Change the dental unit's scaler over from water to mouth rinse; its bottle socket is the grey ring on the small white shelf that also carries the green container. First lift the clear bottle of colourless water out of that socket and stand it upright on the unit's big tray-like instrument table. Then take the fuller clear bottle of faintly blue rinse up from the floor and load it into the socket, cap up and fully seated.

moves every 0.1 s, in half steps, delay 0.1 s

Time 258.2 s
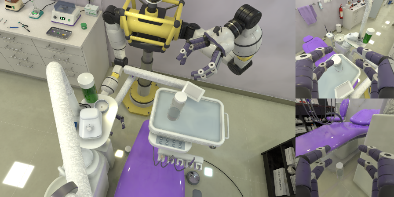C557 R464921426551531420416496446105t529435735i529565735m471565735r471435735e460867601 L567664405431559458449502586089t529558734i529443734m471443734r471558734e677717469

R548590475527502514500e487498463
R545586477525502512500e507492455
R541572479521502511500
R531556484519500509500
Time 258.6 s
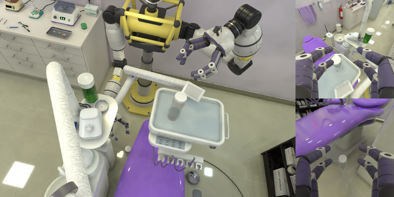C557 R474941420547548426416499446105t529435735i529565735m471565735r471435735e459866593 L567664405431559458449502586089t529558734i529443734m471443734r471558734e677717469

R519538491513500507500
R512522493508502505500
R506508498
hold
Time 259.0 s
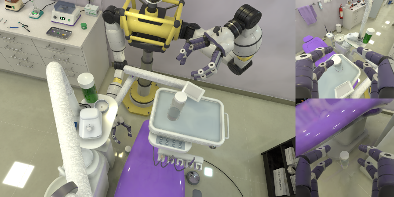C557 R479950418545556430416500446105t529435735i529565735m471565735r471435735e460864586 L566664405431559458449502586089t529558734i529443734m471443734r471558734e677717469

R500500500502500502500
hold
R500500500
hold
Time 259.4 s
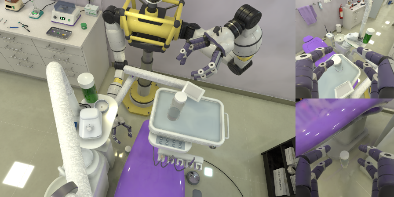C557 R479950418544557431416500446105t529435735i529565735m471565735r471435735e461864586 L567664405431559458449502586089t529558734i529443734m471443734r471558734e677717469

R500506500 L500498500
R500514500e488516501 Le492504497
R498520500e482526505 Le488508497
R498528502e484534505 Le486508497
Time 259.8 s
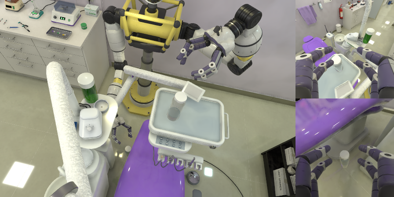C557 R479953418544558431416500446105t529435735i529565735m471565735r471435735e460865586 L567664405431559458449502586089t529558734i529443734m471443734r471558734e676717468

R502528500e488536503 Le484506499
R500536500e488540503 Le484508499
R498538500e486542503 L500498500e484508499
R500538500e486542503 Le482508499
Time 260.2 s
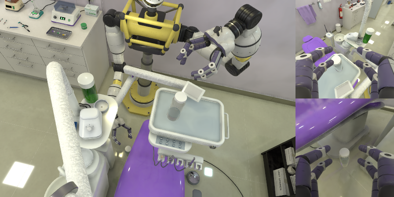C557 R479960418544558431416500446105t529435735i529565735m471565735r471435735e457873587 L567664405431559458450502586089t529558734i529443734m471443734r471558734e673719468

R500538502e488542503 Le482510501
R500538500e490542503 Le484510501
R500534500e490536501 Le486510503
R500530500e490532501 Le490508503
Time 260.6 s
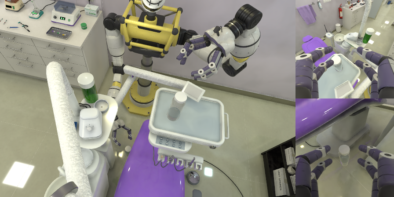C557 R479968418544558431416500446105t529435735i529565735m471565735r471435735e455882587 L567664405431559459450502586089t529558734i529443734m471443734r471558734e668720468

R500524500e490526501 L500502502e492508503
R500518500e490520501 Le494508500
R498510500e488512501 L500502500
hold
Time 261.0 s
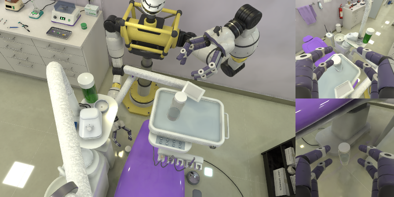C557 R479973418544558431416500446105t529435735i529565735m471565735r471435735e453887588 L567664405431559458450502586089t529558734i529443734m471443734r471558734e666721468

hold
hold
hold
hold
R504508496t500509500i500495500m500495500r500505500
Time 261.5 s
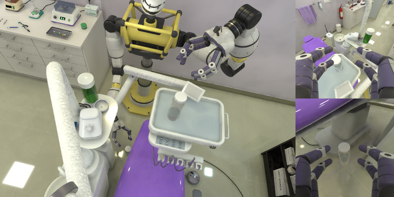C557 R479973418544558431416500446105t529435735i529565735m471565735r471435735e452888588 L567664405431559458449502586089t529558734i529443734m471443734r471558734e666722468

R507514491t500510500
R513526483t500505500i500495500m500495500r500505500
R518536475t500503500i500495500m500495500r500505500
R522544472500500500500i500495500m500495500r500505500
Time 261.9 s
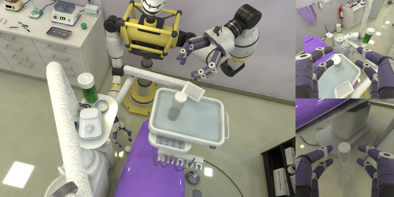C557 R480976416544557431416500446092t529443735i529561735m471561735r471440735e452887584 L567664405431559458449502586089t529558734i529443734m471443734r471558734e666722468

R522544470t500506499i500493499m500493499r500507499
R520540473t500501500i500499500m500499500r500501500
R518532475t500499500i500499500m500499500r500499500
R516528475i500501500m500501500r500499500
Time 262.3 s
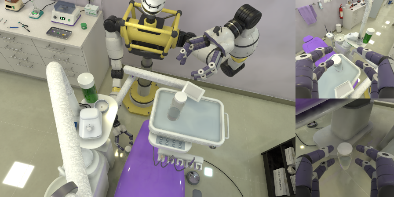C557 R485985409545556431416500446082t529447734i529554734m471554734r471446734e452883572 L567664405431559458449502586089t529558734i529443734m471443734r471558734e666722468

R514522475
R513518481
R509512487
R506508494
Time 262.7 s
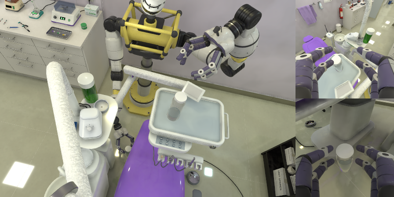C557 R489990404545556431416500446084t529445734i529555734m471555734r471445734e452879562 L567664405431559458449502586089t529558734i529443734m471443734r471558734e666722468

hold
hold
hold
R498500498t500505500i500495500m500495500r500505500
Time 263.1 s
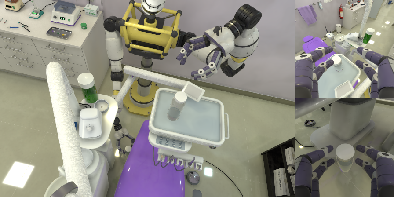C557 R490991404544557431416500446084t529445734i529555734m471555734r471445734e452878561 L567664405431559458449502586089t529558734i529443734m471443734r471558734e666722468

hold
R500500500t500505500i500495500m500495500r500505500
Rt500505500i500495500m500495500r500505500
Rt500505500i500495500m500495500r500505500
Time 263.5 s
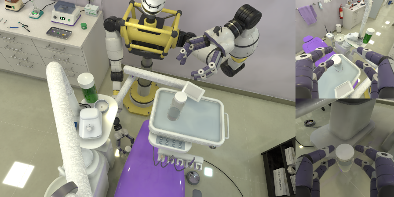C557 R489991404544557431416500446075t529450735i529551734m471551734r471449734e452878560 L567664405431559458449502586089t529558734i529443734m471443734r471558734e666722468

Rt500505500i500495500m500495500r500505500
Rt500505500i500495500m500500501r500505500
Rt500505500i500495500m500501500r500499500
Rt500505500i500495500r500499500
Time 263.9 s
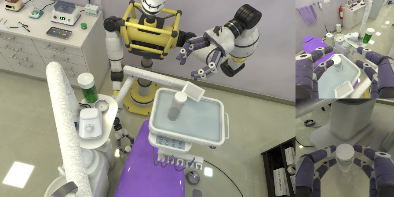C557 R489991404544557431416500446062t529457735i529545734m471548735r471454735e452878560 L567664405431559458449502586089t529558734i529443734m471443734r471558734e666722468

Rt500505500i500495500
Rt500504499i500494499m500493499r500506499
Rt500512496i500481495m500479495r500520495
Rt500521493i500469490m500467491r500532491
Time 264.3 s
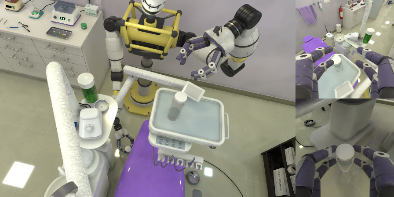C557 R489991404544557431416500446056t529461735i529542735m471548735r471454734e452878560 L567664405431559458449502586089t529558734i529443734m471443734r471558734e666722468

Rt500524492i500465488m500465489r500535489
Ri500466488
Rt500522492
R500498500
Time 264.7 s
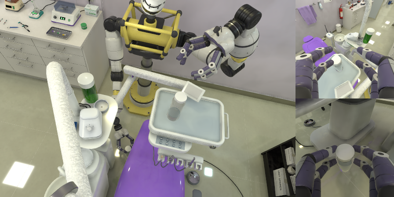C557 R489991404544558431416500446051t530463734i529540734m471545734r471456734e452878560 L567664405431559458449502586089t529558734i529443734m471443734r471558734e666722468

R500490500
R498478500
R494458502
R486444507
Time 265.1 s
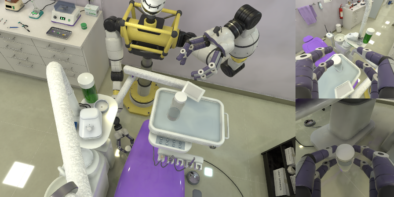C557 R489989404544558431416500446051t530463734i529540734m471545734r471456734e453879562 L567664405431559458449502586089t529558734i529443734m471443734r471558734e666722468

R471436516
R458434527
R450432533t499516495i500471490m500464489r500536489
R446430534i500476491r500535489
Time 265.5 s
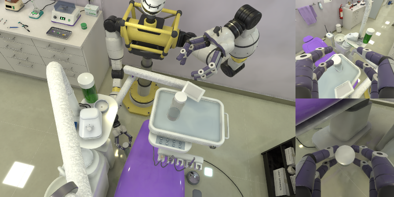C557 R483977407543559431415500447038t530469732i529533732m471545734r471456734e452884575 L567664405431559458449502586089t529558734i529443734m471443734r471558734e666722468

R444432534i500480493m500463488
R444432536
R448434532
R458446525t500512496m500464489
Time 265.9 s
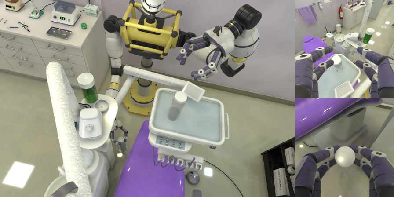C557 R471962415543559431415499447033t530471731i529530732m471545734r471456734e448888588 L567664405431559458449502586089t529558734i529443734m471443734r471558734e666722468

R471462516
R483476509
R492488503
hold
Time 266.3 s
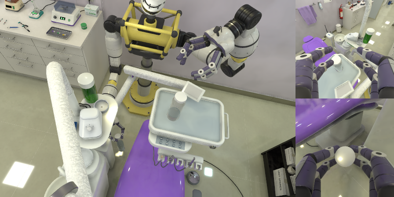C557 R464954420543558431416500446033t530471731i529530732m471545734r471456734e445889593 L567664405431559458449502586089t529558734i529443734m471443734r471558734e666722468

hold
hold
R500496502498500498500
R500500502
